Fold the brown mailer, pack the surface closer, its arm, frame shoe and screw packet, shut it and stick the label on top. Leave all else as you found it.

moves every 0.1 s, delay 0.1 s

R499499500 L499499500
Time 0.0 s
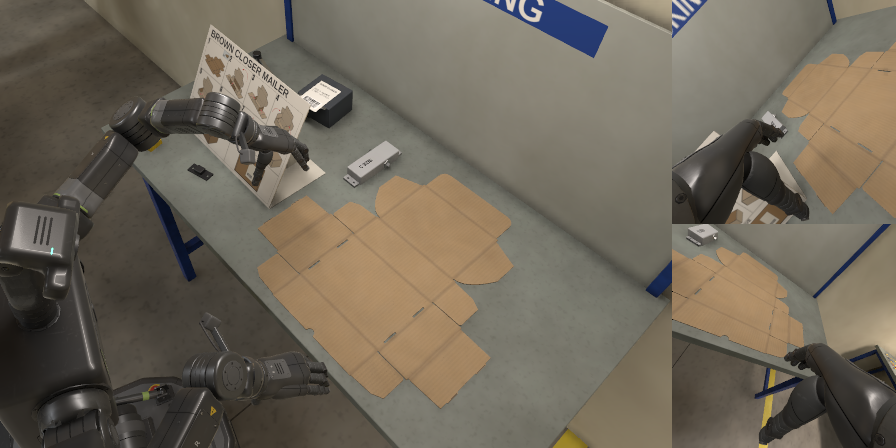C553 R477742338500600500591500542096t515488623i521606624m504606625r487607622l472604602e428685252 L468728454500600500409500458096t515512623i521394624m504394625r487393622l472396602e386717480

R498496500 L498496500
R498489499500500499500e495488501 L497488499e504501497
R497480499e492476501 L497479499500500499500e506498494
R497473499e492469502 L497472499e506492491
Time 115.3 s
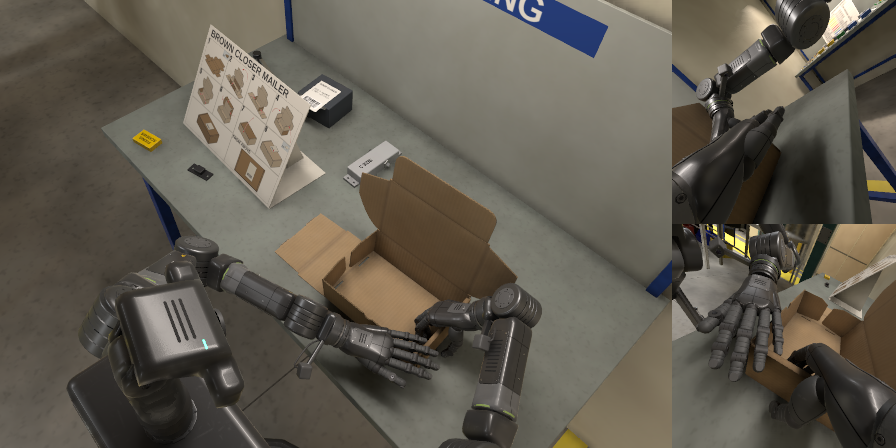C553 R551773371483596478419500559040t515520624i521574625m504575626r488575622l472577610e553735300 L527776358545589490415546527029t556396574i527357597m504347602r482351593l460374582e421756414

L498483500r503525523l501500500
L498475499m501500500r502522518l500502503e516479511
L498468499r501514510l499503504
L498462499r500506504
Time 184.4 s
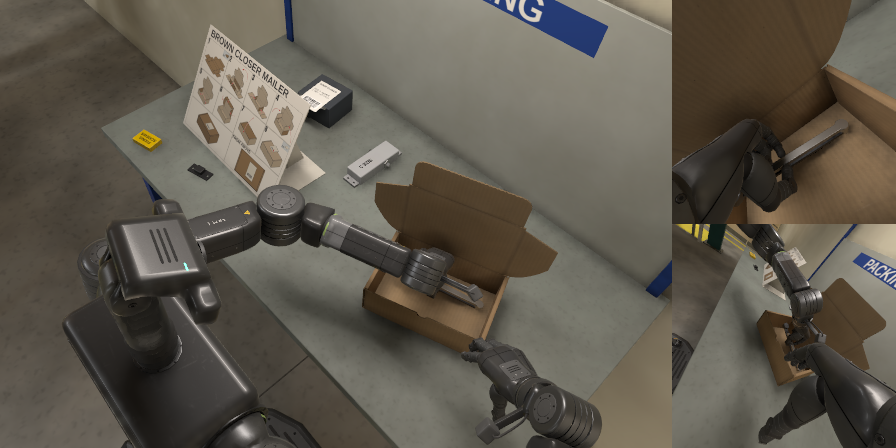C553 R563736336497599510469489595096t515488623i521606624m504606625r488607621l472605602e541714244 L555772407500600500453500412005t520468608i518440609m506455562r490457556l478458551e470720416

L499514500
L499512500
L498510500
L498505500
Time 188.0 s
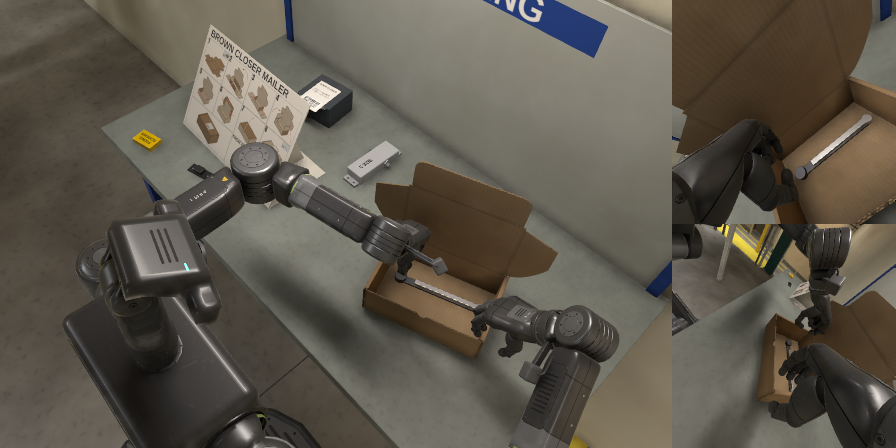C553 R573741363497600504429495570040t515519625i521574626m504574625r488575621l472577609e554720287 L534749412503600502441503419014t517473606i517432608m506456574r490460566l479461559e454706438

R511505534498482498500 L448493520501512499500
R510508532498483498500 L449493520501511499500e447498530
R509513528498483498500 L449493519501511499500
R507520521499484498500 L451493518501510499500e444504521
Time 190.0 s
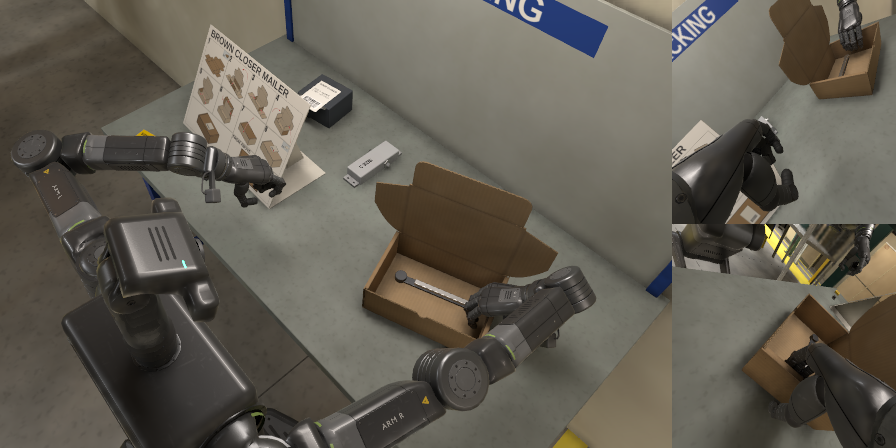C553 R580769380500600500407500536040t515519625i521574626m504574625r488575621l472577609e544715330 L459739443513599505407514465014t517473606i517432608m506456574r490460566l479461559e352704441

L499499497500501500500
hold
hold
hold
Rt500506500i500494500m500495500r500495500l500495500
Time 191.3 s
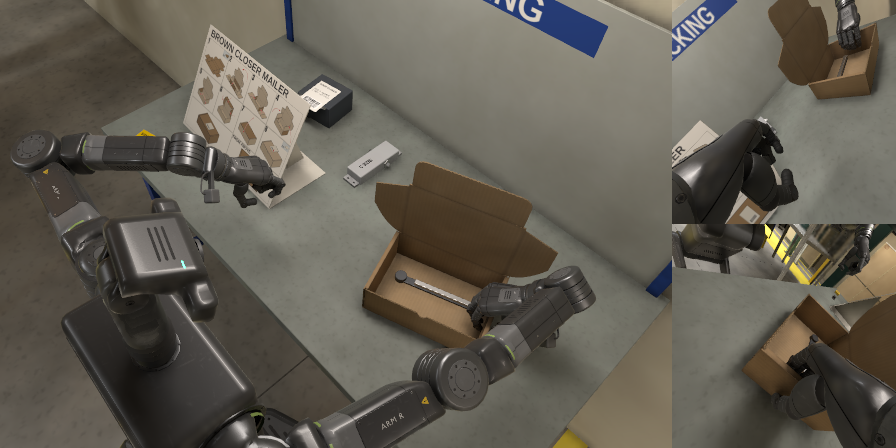C553 R580769380500600500407500536013t515533625i521560626m504562625r488562621l472565609e544715330 L458739443513599505407514466014t517473606i517432608m506456574r490460566l479461559e352704441

Rt500506499i500499499m500495500r500495500l500494500
Rt500506499m500495500r500495500l500494500
Rt500501499m500495500r500495500l500494500
Rt500501500i500498500m500499500r500495500
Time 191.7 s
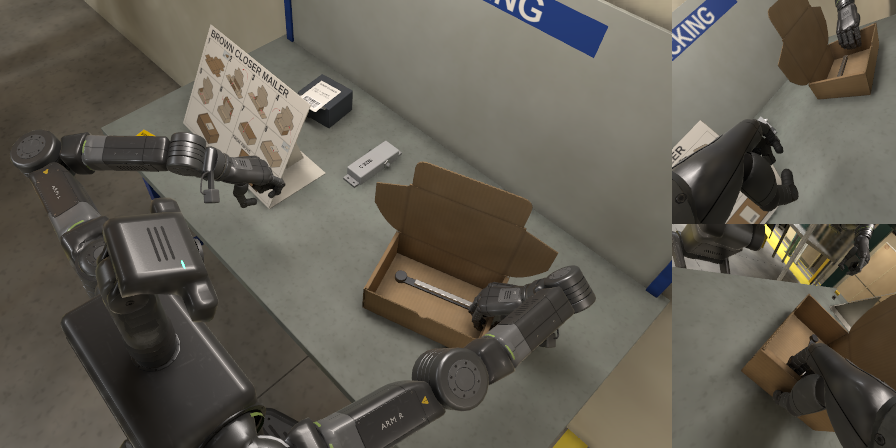C553 R580769380500600500407500536007t515536625i521560625m504557626r488556622l472557609e544715331 L458739443513599505407514466014t517473606i517432608m506456574r490460566l479461559e352704441

Rt501510496i499493498m500498498
Rt502522492i499488496m501496497r500497499
Rt504529487i499485494m501493496r500496498
Rt503527488
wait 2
Rr501495498
hold
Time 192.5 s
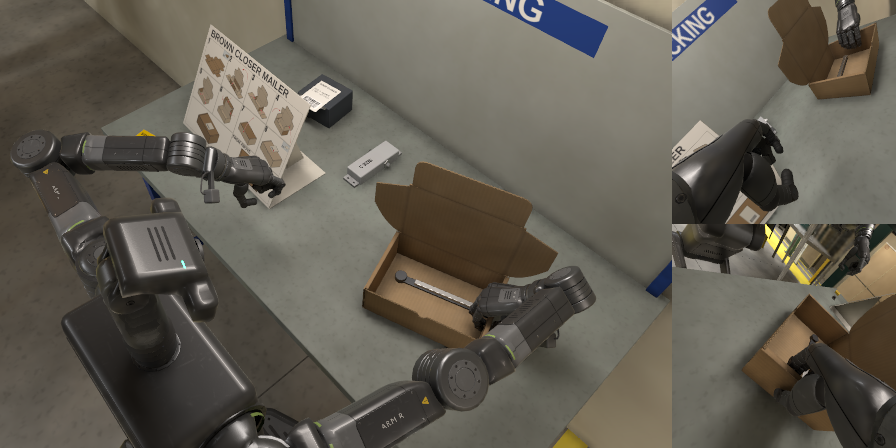C553 R580769380500600500407500536004t515538624i521558625m505557625r487554622l472555609e544715330 L458739443513599505407514466014t517473606i517432608m506456574r490460566l479461559e351704440

R498499494500502500500
R495499488500504500500
R494499482500505500500
R493499480501505500500e512515457
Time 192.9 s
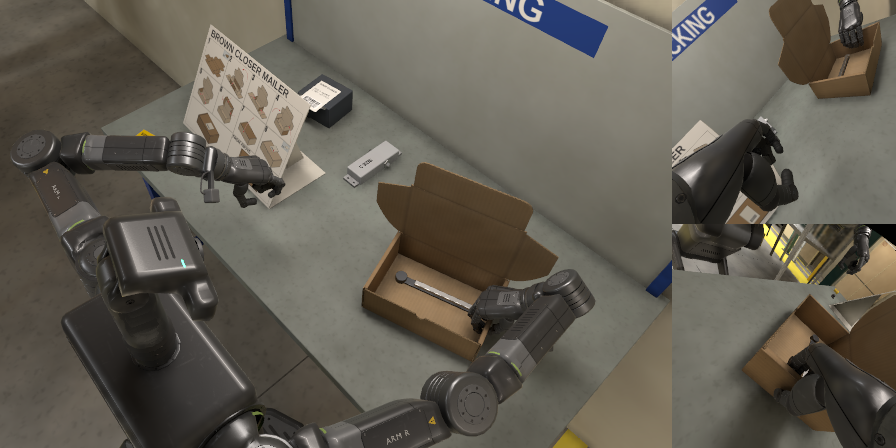C553 R578769377500600499408500540004t515539624i521558625m505557625r487554622l472555609e549722318 L458739443513599505407514466014t517473606i517432608m506456574r490460566l479461559e351704440

R492499477501507500500
R489499472500509500500
R488498469500509500500
R488498467500509500500
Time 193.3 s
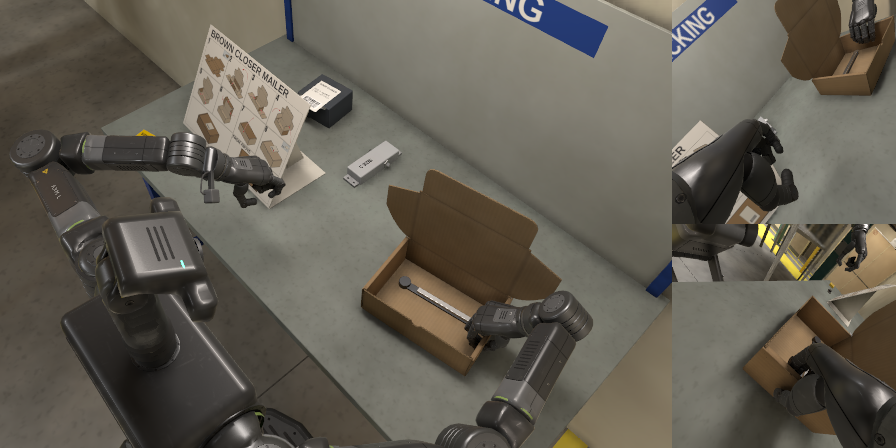C553 R574769366501600500413501550004t516539624i521558625m505556625r488553621l472555609e552728298 L458739443513599505407514466014t517473606i517432608m506456574r490460566l479461559e351704440

R488499468501510501500
R488499468500510501500
R488498469500509501500
R488499470500509500500
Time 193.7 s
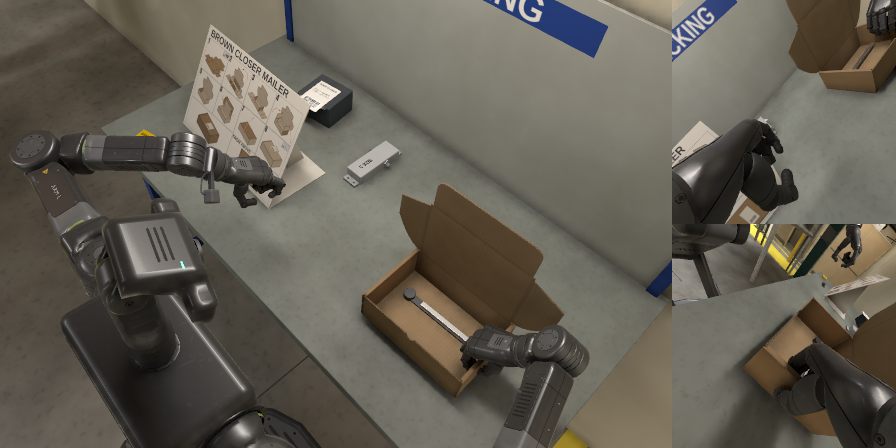C553 R569769354500600500421500561004t516539624i521558625m505556625r488553621l472555609e550731279 L458739442513599505407514466014t517473606i517432608m506456574r490460566l479461559e351704440

R488499470500510500500
R489498472500509500500e492493460
R493498481
Rt501525489i499484494m500494498
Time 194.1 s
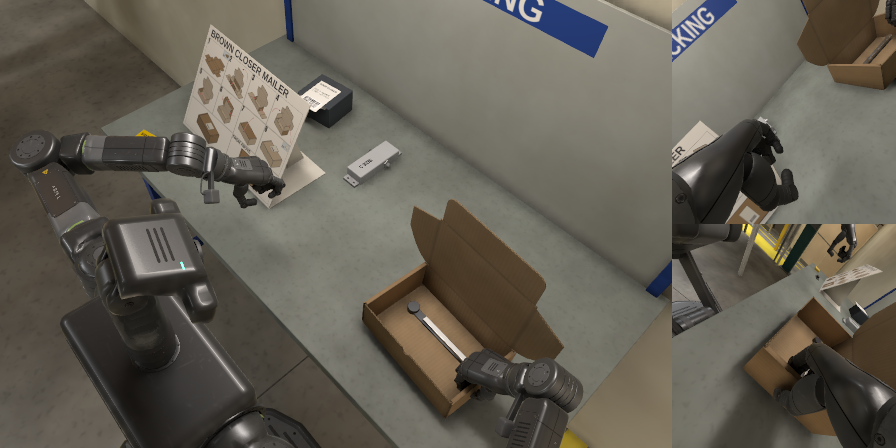C553 R565769343500600500428501570004t516539624i521558625m505556625r488553621l472555609e547729263 L458739442513599505407514466014t517473606i517432608m506456574r490460566l479461559e352704441

R500499500
hold
hold
hold
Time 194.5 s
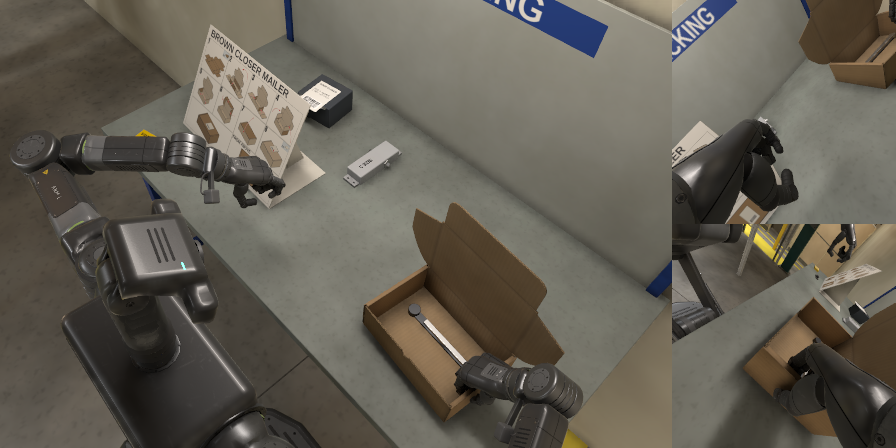C553 R565769343500600500428500570004t516538624i521558626m504556625r488553621l472555609e547729263 L458739442513599505407514466014t517473606i517432608m506456574r490460566l479461559e352704441

hold
R499498500
R499498500500501500500
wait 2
Rt500519492i499488495m500496498r500497499
Rt500507498i500496499m500499500r500499500
Rt500499500i500501500m500501500r500501500l500501500
Rt500499500i500501500m500501500r500501500l500502500
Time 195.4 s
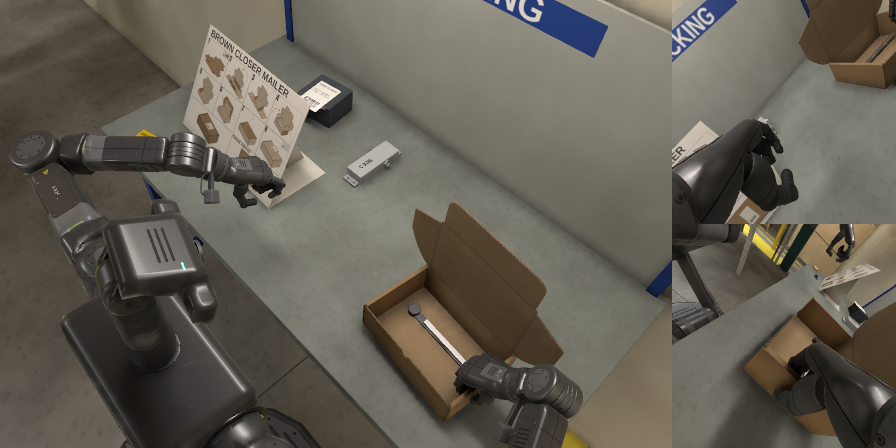C553 R565769343500600500429500570006t516537624i521559626m504557625r487554622l472555609e547729263 L458739442513599505407514466014t517473606i517432608m506456574r490460566l479461559e351704441

Rt500499500i500502500m500502500r500502500l500503500
Rt500499500i500502500m500503500r500503500l500503500
Rt500494500i500505500m500506500r500508500l500507500
Rt500487500i500510500m500511500r500512500l500513500
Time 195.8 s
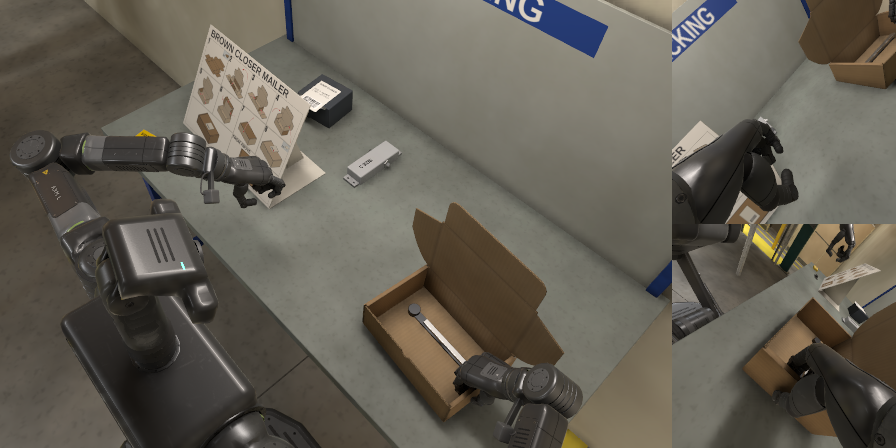C553 R565769343500600500429500570012t516534624i521562626m504560625r487557622l472559609e547729263 L458739442513599505407514466014t517473606i517432608m506456574r490460566l479461559e351704441

Rt499484500i500514500m500515500r500516500l500514500
Rt499483500i500517500m500516500r500517500l500516500
Rt500485500i500515500m500516500r500518500l500517500
Ri500509500l501513500
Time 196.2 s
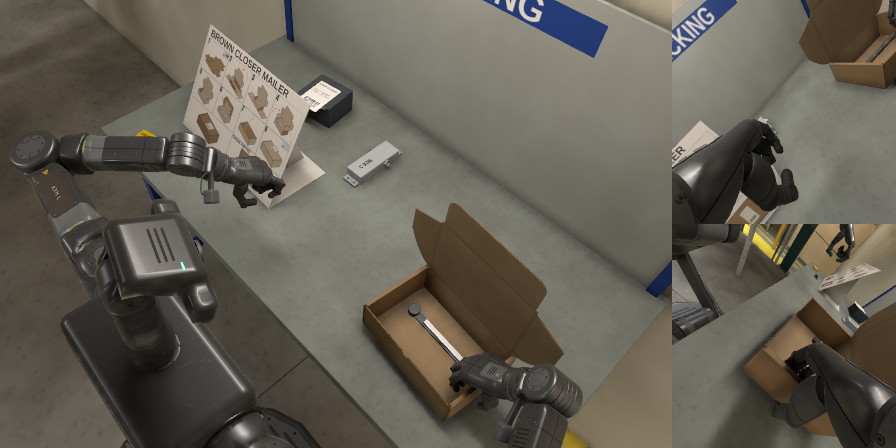C553 R565769343500600500429500570049t515515625i521581626m504579625r487578622l472579610e547729263 L458739442513599505407514466014t517473606i517432608m506456574r490460566l479461559e352704441

Rt500494500
Rl501502499
hold
Rl500501500
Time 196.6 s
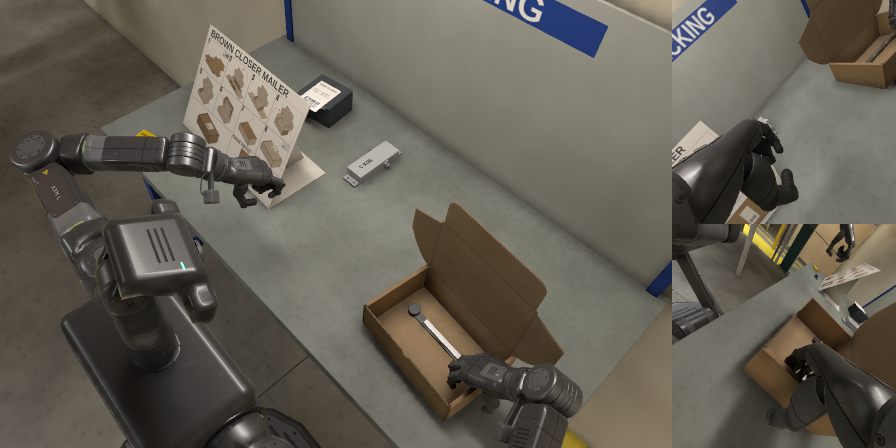C553 R565769343500600500429500570060t515509625i521584626m504584625r487584622l473586609e547729263 L458739442513599505407514466014t517473606i517432608m506456574r490460566l479461559e352704441

hold
hold
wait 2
R500495500
R500476500
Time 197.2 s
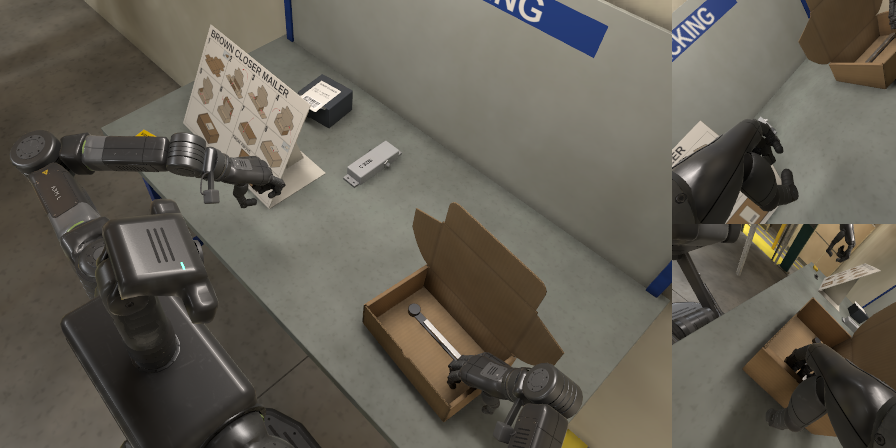C553 R565768343500600500429500570060t515509625i521584626m504584625r487584622l473587609e547729263 L458739442513599505407514466014t517473606i517432608m506456574r490460566l479461559e352704441

R500455500
R499444497500501500500
R497447492500504500500
R493461481500510500500
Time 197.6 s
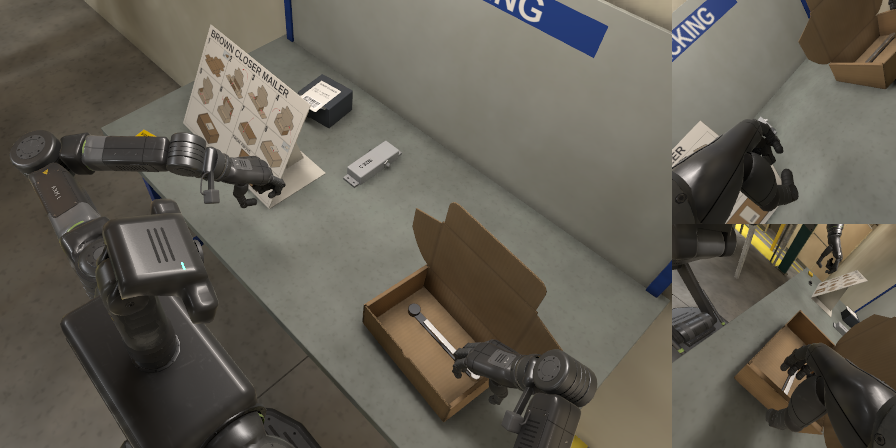C553 R565749342500600500430500572060t515509625i521584626m504584625r487585622l473587609e549723263 L458739442513599505407514466014t517473606i517432608m506456574r490460566l479461559e352704441

R490478470500516500500
R488491463500519501500
R488495462500520501500
R488496463500520500500
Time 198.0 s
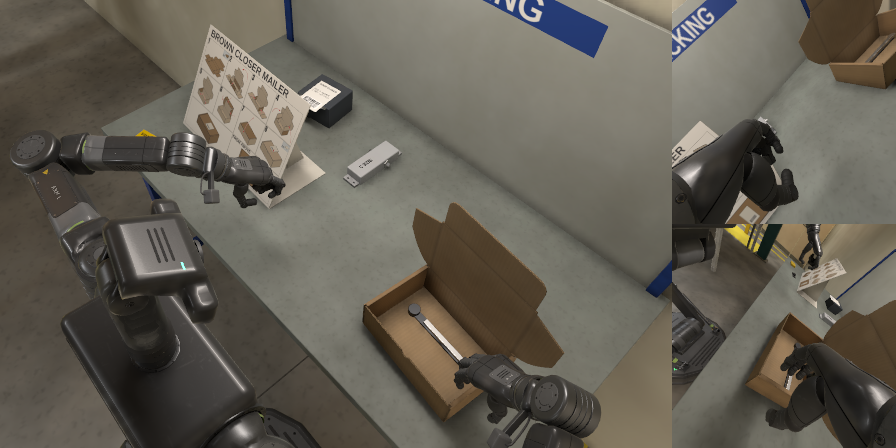C553 R560743328500600500451500587060t515509625i521584626m504584625r487585622l473587609e541715244 L458739442513599505407514466014t517473606i517432608m506456574r490460566l479461559e352704441

R487496464500520500500
R487496465500519500500
R489496467500518501500e457456464
R493497478501512501500e470472479
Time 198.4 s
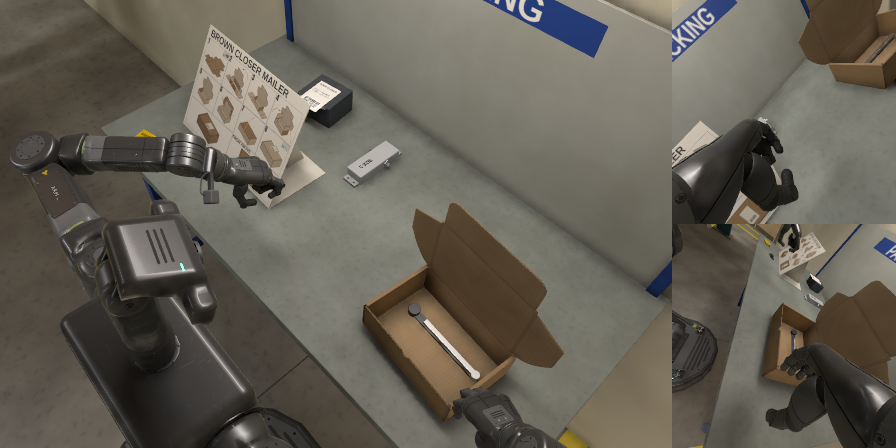C553 R555741313500600500476500597060t515509625i521584626m504584625r487585622l473587609e524697226 L458739442513599505407514466014t517473606i517432608m506456574r490460566l479461559e351704441

hold
R501500500500501500500
hold
hold
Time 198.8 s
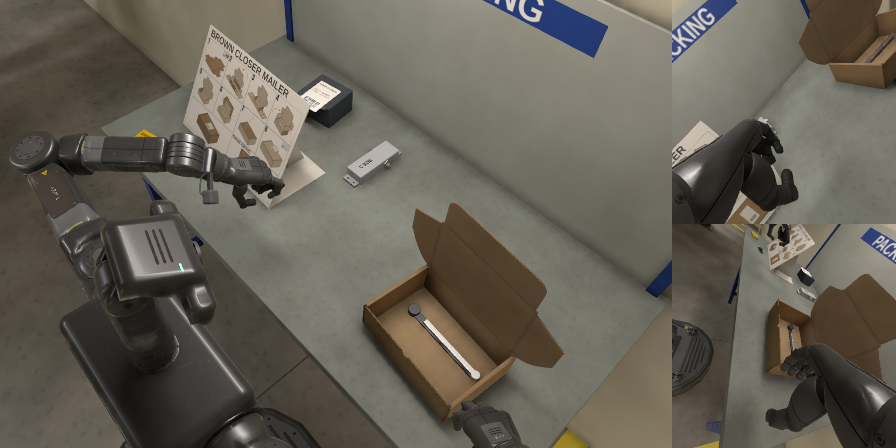C553 R554741311500600501481499598060t515509625i521584626m504584625r487585622l473587609e520695224 L458739442513599505407514466014t517473606i517432608m506456574r490460566l479461559e352704441

B501502501
B503508505
B505517510
B508526516
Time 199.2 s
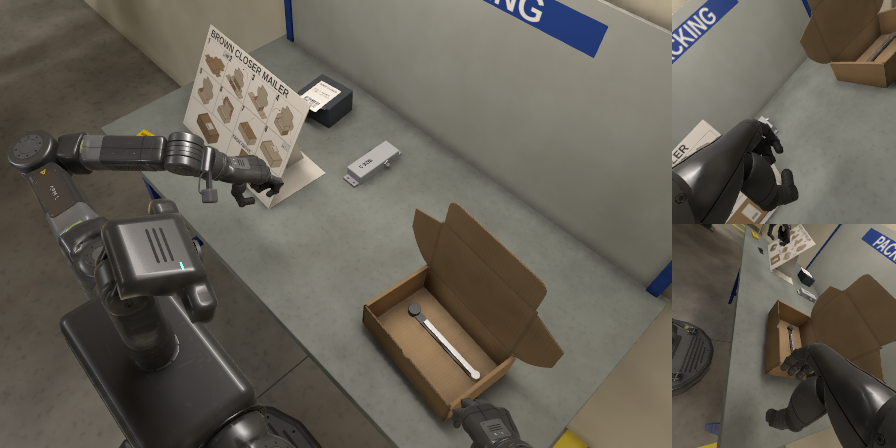C553 R554741315500600501479499598060t515509625i521584626m504584625r487585622l473587609e520695228 L456738445513599506408514465014t517473606i517432608m506456574r490460566l479461559e348704443

B511534521
B513541526
B515548529
B517553533
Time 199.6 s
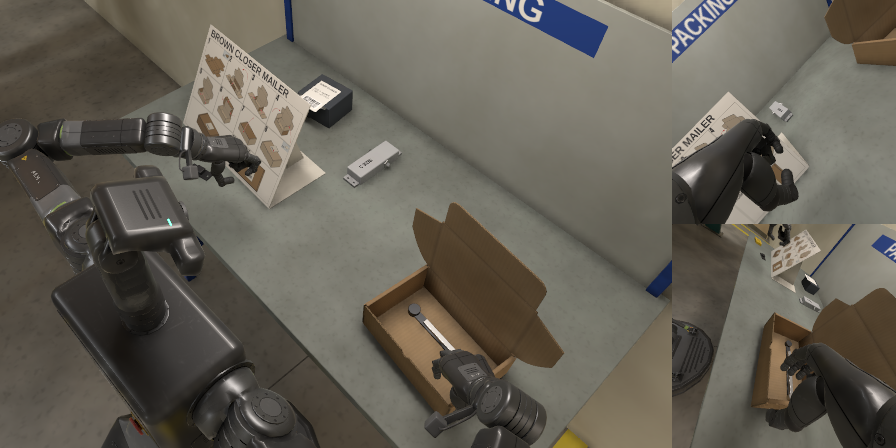C553 R546741342500600500472500596060t515509625i521584626m504584625r487585622l473587609e520695252 L439739464513599506411514457014t517473606i517432608m506456574r490460566l479461559e333704453

B518559536
B518562538
B520565540
B520566541
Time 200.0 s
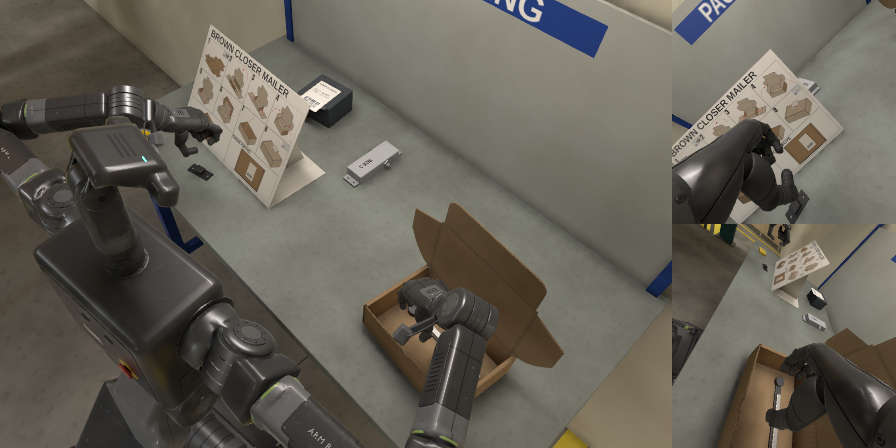C553 R532741380500600501461499592060t515509625i521584626m504584625r487585622l473587609e517695288 L412739489512599508416514448014t517473606i517432608m506456574r490460566l479461559e307704466

B520566540
B520566540
B519563539
B517559536
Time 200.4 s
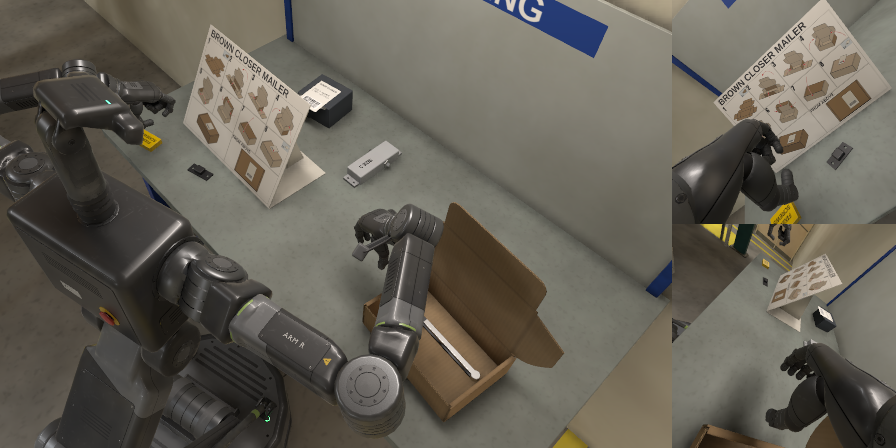C553 R513741419500600500450500587060t515509625i521584626m504584625r487585622l473587609e508695325 L380739513511599509423514438014t517473606i517432608m506456574r490460566l479461559e279704477

R500500499 B516554533
B515547529
B513540525
B511533521
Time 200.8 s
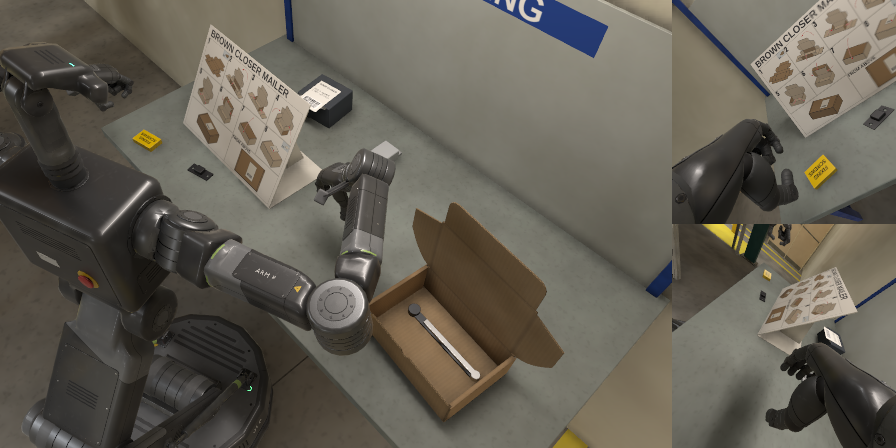C553 R494741447500600500443500582060t515509625i521584626m504584625r487585622l473587609e499695352 L353739527511599510429514431014t517473606i517432608m506456574r490460566l479461559e257704482

B508525516
B505517511
B503509505
hold
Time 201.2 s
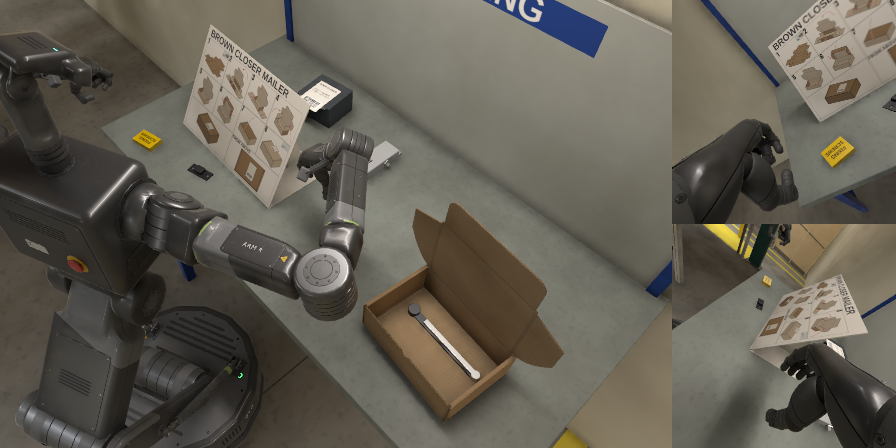C553 R487741457500600500440500580060t515509625i521584626m504584625r487585622l473587609e495695363 L343739532510599510431514429014t517473606i517432608m506456574r490460566l479461559e248704484

hold
hold
hold
hold
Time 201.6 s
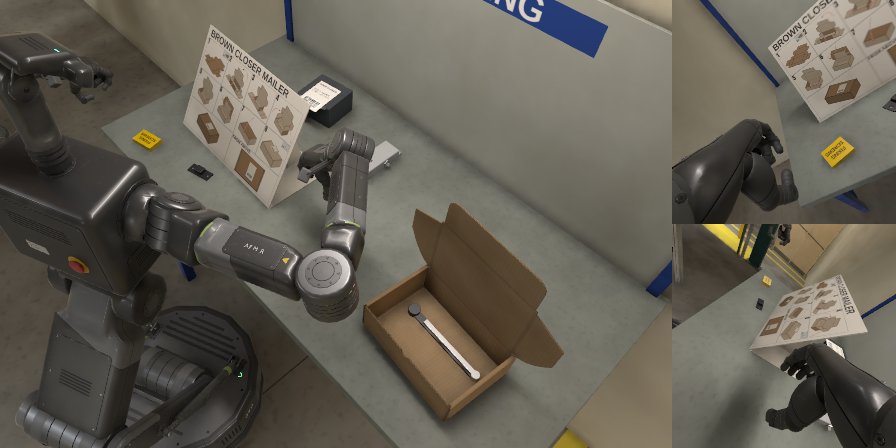C553 R488741456500600500440500580060t515509625i521584626m504584625r487585622l473587609e495695363 L344738532510599510431514429014t517473606i517432608m506456574r490460566l479461559e249704484

hold
hold
hold
R512504517499499499500t500498500i500502500m500502500r500502500l500502500
